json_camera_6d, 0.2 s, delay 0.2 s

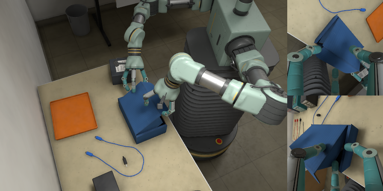R -43 -32 1093, -1 99 15, 2 -15 99, 52, tips 0 -34 147, 29 17 147, -29 17 146. L 56 32 943, -28 52 81, -95 -5 -30, 74, tips 0 45 147, 39 -22 147, -39 -22 147. Base. Camera 978, 1 -58 -81
{"right": {"position": [-0.043, -0.032, 1.093], "rotation": [-1.000, -0.017, 0.021, 0.023, -0.153, 0.988], "gripper": 0.052, "thumb": [0.000, -0.034, 0.147], "index": [0.029, 0.017, 0.147], "middle": [-0.029, 0.017, 0.146]}, "left": {"position": [0.056, 0.032, 0.943], "rotation": [0.117, 0.853, -0.508, -0.953, -0.047, -0.299], "gripper": 0.074, "thumb": [0.000, 0.045, 0.147], "index": [0.039, -0.022, 0.147], "middle": [-0.039, -0.022, 0.147]}, "base": [0.000, 0.000, 0.000]}

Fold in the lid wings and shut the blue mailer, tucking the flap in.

{"right": {"position": [-0.043, -0.031, 1.094], "rotation": [-1.000, -0.017, 0.022, 0.025, -0.158, 0.987], "gripper": 0.048, "thumb": [0.000, -0.029, 0.147], "index": [0.029, 0.017, 0.147], "middle": [-0.029, 0.015, 0.147]}, "left": {"position": [0.048, 0.010, 0.992], "rotation": [0.388, 0.757, -0.527, -0.916, 0.253, -0.311], "gripper": 0.074, "thumb": [0.000, 0.046, 0.147], "index": [0.039, -0.023, 0.147], "middle": [-0.040, -0.023, 0.146]}, "base": [0.000, 0.000, 0.000]}
